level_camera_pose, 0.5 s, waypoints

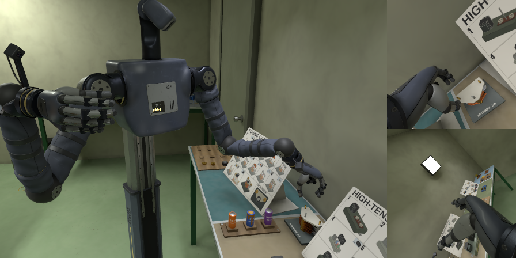R -176 110 517, 94 4 33, 33 1 -94, 96, tips 15 -12 123, 21 106 124, 4 106 125, -13 107 122, -28 104 102. L 449 554 873, 6 100 3, -100 6 0, 50, tips 15 -13 125, 24 -78 125, 6 -79 126, -10 -40 66, -21 -39 59. Base. Camera 711, 0 32 95, 100 0 0
R456527379594504533533501406096t500500500i500500500m500500500r500500500l500500500 L612638468506600503400506500050t500500500i500500500m500500500r500500500l500500500 B500500500

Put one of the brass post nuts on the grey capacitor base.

L609610482521597510407516532038t500492499i499506499m500507499r500500499l500500499
